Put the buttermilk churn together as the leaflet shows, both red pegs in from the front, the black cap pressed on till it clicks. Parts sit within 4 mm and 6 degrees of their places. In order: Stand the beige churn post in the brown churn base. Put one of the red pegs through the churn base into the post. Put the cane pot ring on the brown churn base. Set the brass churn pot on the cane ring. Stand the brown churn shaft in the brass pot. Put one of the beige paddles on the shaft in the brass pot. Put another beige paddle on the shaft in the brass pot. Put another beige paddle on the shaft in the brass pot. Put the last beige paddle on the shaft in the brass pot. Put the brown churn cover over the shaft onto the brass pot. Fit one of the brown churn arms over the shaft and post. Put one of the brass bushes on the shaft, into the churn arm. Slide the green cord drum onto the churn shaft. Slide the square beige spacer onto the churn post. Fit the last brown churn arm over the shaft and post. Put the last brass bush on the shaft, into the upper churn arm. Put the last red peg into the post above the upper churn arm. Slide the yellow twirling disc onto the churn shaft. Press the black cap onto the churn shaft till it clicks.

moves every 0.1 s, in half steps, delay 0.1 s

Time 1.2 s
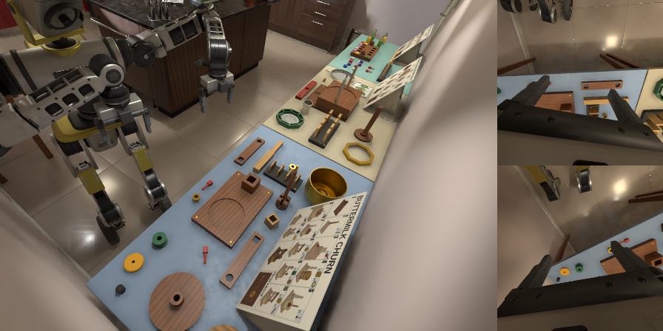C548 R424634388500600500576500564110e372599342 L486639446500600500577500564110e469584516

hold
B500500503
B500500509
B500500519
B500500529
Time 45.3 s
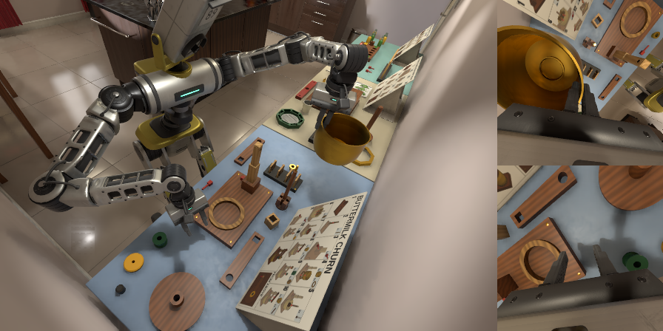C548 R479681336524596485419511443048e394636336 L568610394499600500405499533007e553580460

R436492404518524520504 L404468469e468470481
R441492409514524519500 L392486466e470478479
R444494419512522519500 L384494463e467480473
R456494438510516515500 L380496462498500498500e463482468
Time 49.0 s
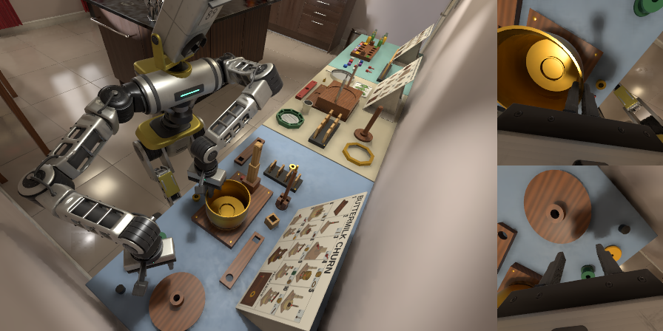C548 R459678305500600501405500469058e394631335 L487675367504600499405504532008e525592420

hold
L502500500
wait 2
L500498500
L500500500500500500515
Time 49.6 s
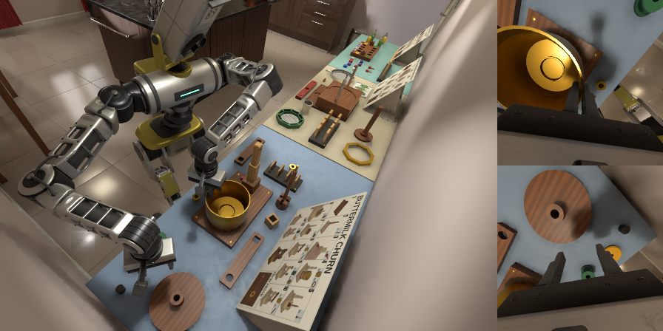C548 R459678305500600500405500469058e394631335 L487675367504600499405504532008e525593420

L500500500500500500512
hold
hold
L500496500
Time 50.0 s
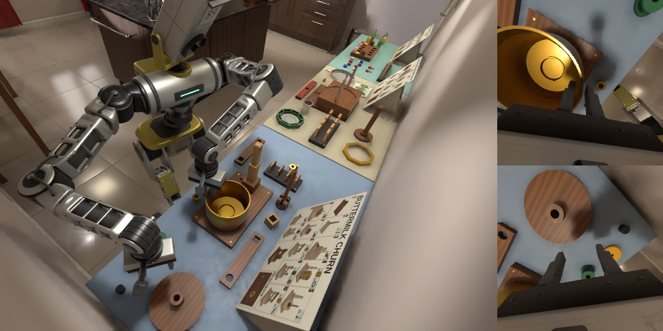C548 R459678305500600500405500469058e394631335 L487675367504600499405504532020e526593420

L500476502
L500452504
L503442512498500500500
L509444525496498500500
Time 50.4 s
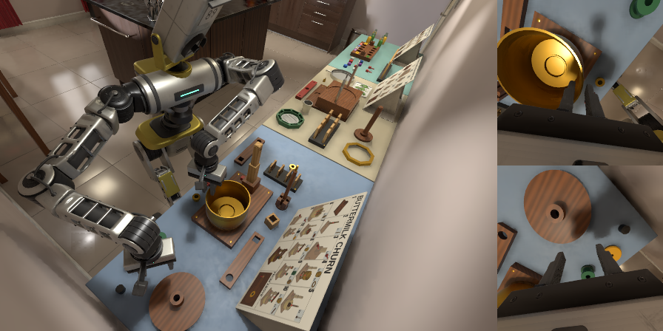C548 R459678305500600500405500469058e394631335 L487668368504600498405504532020e526590422

L522456542494496501500
L532468561490494501500
L544474580486492501500
L552472597484490502500
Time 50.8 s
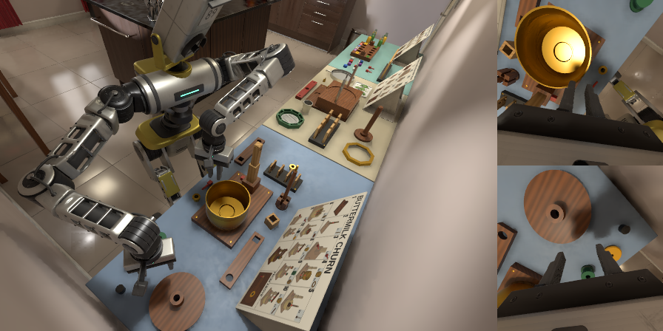C548 R459678305500600501405500469058e394631335 L492660378504600492404506529020e533581431

L555472605482490504500e562456622
L557472605482490504504
L558472599484490504500
L563476588484492504506
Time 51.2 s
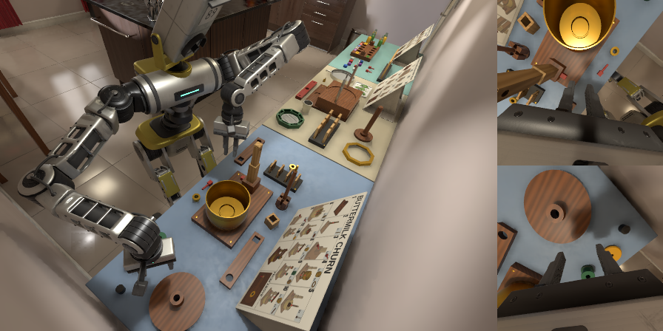C548 R459678305500600501405500469058e394630335 L504653401502598478402507521024e547572457

L575484571484492504500
L588490554484492504507e534552641
L593496529486492503500
L593502503486492503500
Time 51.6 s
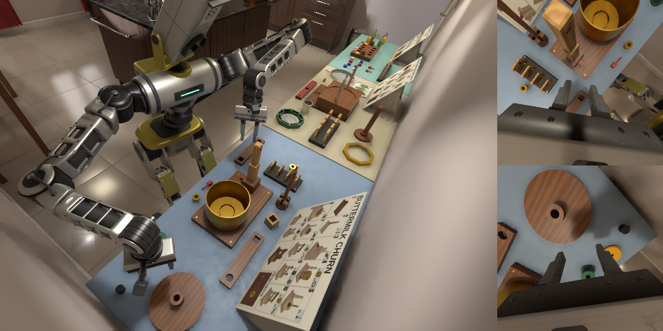C548 R459678305500600501405500469058e394631335 L520650415501594466401506514034e557579489

L588508473486492503500
L581510450486492503500
L577512426484490504500e512514475
L575514410484490504505e514508454
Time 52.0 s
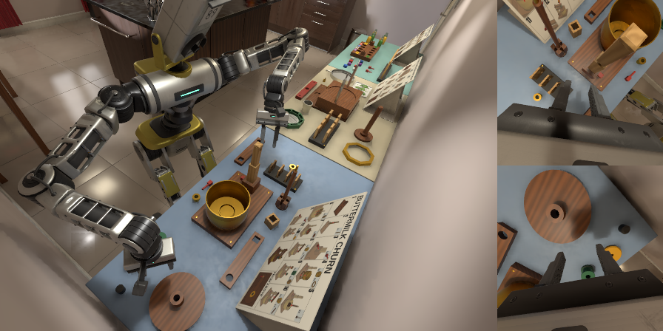C548 R459678305500600500405500469058e394631335 L539651408500590456400504508034e560590500

L573516404482492506500e513508444
L569514409482494506497
L557510428486494503500
L537506450490496501500
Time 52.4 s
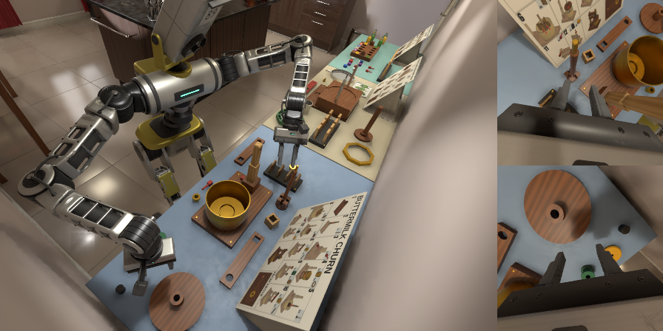C548 R459678305500600500405500469058e394631335 L554655389499584446400500502036e563593490

L517502472494498501500
hold
hold
L500500500
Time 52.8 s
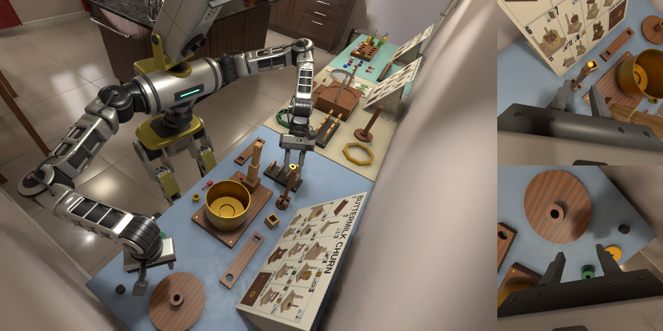C548 R459678305500600500405500469058e394631335 L558655384500582443400500500036e564594485

hold
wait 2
L499516488500498500500
L500530478498498500500
L500536476
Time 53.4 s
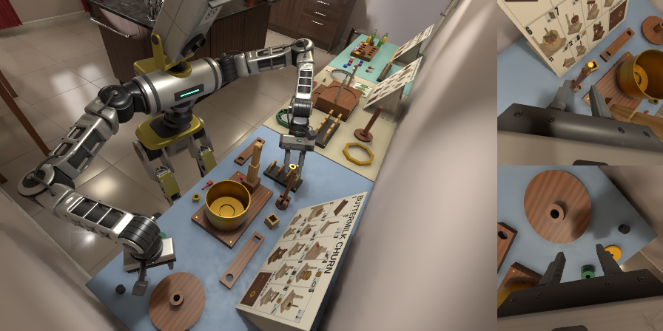C548 R459678305500600500405500469058e394631335 L558656383500582443400500500036e564595484

L500532478
L500528480
L500524482
L501516490
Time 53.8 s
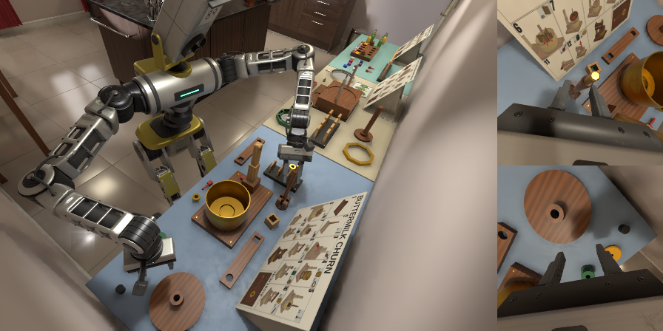C548 R459678305500600500405500469058e394631335 L558664378500582442400500500036e565597478

L500506496500500500464
hold
L500498500
hold
